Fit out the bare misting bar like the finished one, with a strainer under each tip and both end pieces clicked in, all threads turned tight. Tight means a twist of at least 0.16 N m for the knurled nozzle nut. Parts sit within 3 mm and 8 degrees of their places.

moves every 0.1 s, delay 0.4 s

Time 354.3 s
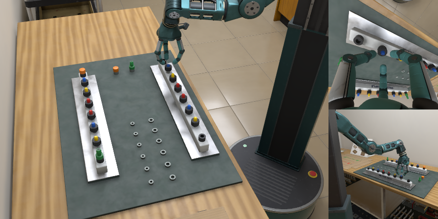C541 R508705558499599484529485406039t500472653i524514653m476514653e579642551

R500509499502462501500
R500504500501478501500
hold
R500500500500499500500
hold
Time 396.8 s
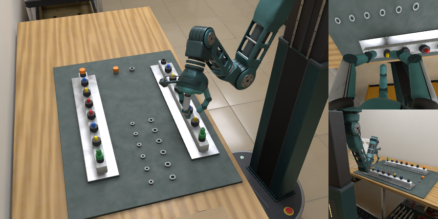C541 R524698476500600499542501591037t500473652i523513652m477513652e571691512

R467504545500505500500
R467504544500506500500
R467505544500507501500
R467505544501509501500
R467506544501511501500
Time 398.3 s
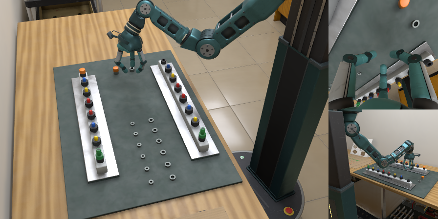C541 R471707547501600499588499548037t500473652i523513652m477513652e545677540

R479512526
R486509517
R493505507
hold
hold
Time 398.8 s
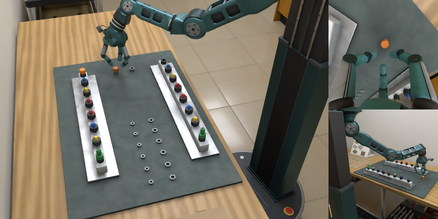C541 R456714567501600499594499535037t500473652i523513652m477513652e534662551

hold
R500506500
R499513500
R499517500
R500517499
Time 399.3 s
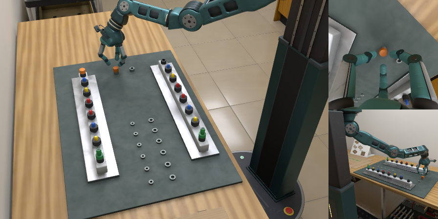C541 R452716572500600500594500534037t500473652i523513652m477513652e530656554

R500514499
R500510500
R500505500
hold
hold
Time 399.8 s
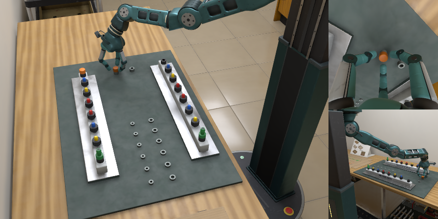C541 R452724571501600500594500535037t500473652i523513652m477513652e529655554

hold
Rt500504500i497498500m504498500
hold
Rt500504500i496498500m504497500
Rt500504500i496498500m504497500
Rt500504500m504497500
Rt500504500i496498500m504497500
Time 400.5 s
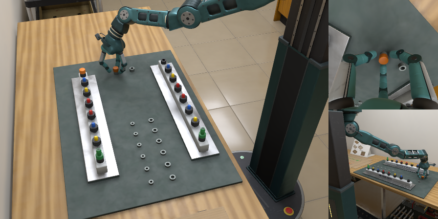C541 R452725571500600500594500535036t500474652i522513652m477513652e529653554

Rt500504500i496498500m505497500
Rt500504500i499499500m502499500
Rt500505498i493496497m508495496
Rt500517491i478487486m522487485
Rt500526483i466481473m534481472
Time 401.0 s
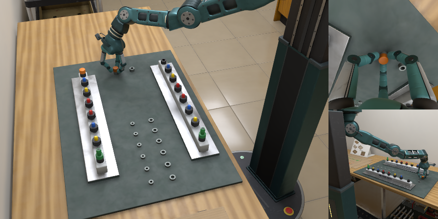C541 R452725571500600500594500535022t500480652i517510652m484509653e529653554

Rt500528481i464480470m536480469
R500496500t500527482i465480471m535480470
R500490500m535480471
R501483500
R504477500
